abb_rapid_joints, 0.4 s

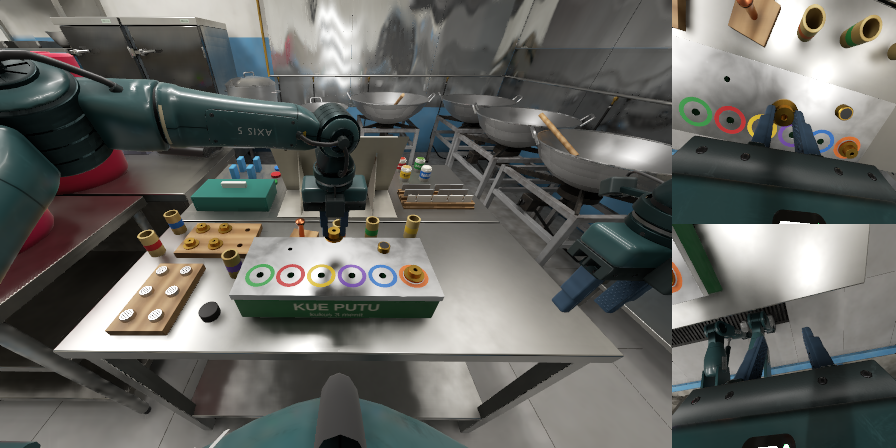R joints 109 86 -86 131 -74 106 -133, 296 -341 195, -1 0 -100, 0 -100 0, 50. L joints 113 13 -107 88 -74 79 -105, 480 10 167, 13 1 -99, 6 -100 0, 26. Torso joints 307. Base. Head 1 38. Camera 116 1 468, 79 1 -62, 1 -100 0
T_ROB_R: MoveAbsJ [108.6,86.4,-86.4,131.0,-73.9,106.0,-133.1], vmax, fine, tool0;
T_ROB_R: g_MoveTo 49.9;
T_ROB_L: MoveAbsJ [112.9,13.1,-106.6,88.3,-74.3,78.6,-105.4], vmax, fine, tool0;
T_ROB_L: g_MoveTo 25.5;
Set_torso [307.2];
Set_base [0.0,0.0,0.0];
Set_head [0.7,38.1];

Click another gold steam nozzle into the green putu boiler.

T_ROB_L: MoveAbsJ [112.5,1.0,-103.9,87.3,-74.1,78.1,-96.2], vmax, fine, tool0;
T_ROB_L: g_MoveTo 0.0;
